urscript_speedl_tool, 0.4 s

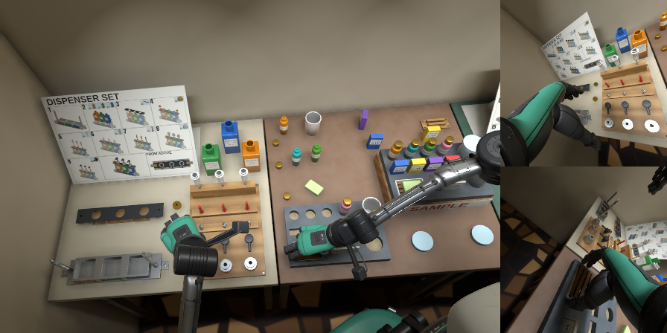R 102 1009 298, -3 100 8, -100 -2 -6, 77, tips 15 0 124, 24 93 125, 6 92 125, -10 42 59, -22 41 53. L -174 815 271, -1 100 0, 53 1 -85, 96, tips 15 12 123, 21 -106 124, 4 -106 125, -13 -107 122, -28 -104 102. Base. Camera 1056, -5 87 50, 100 6 0

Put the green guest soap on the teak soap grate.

speedl(in_tool([-0.002, 0.000, -0.035, 0.00, 0.00, 0.00]), a=5) # right
rq_move(49) # right
set_thumb([0.000, 0.000, 0.000]) # right
set_index([0.000, 0.000, 0.000]) # right
set_middle([0.000, 0.000, 0.000]) # right
set_ring([0.000, 0.000, 0.009]) # right
set_little([0.000, -0.002, 0.006]) # right
speedl(in_tool([0.000, 0.000, 0.000, 0.00, 0.00, 0.00]), a=5) # left
rq_move(0) # left
set_thumb([0.000, 0.000, 0.000]) # left
set_index([0.000, 0.000, 0.000]) # left
set_middle([0.000, 0.000, 0.000]) # left
set_ring([0.000, 0.000, 0.000]) # left
set_little([0.000, 0.000, 0.000]) # left
set_base([0.000, 0.000, 0.000])
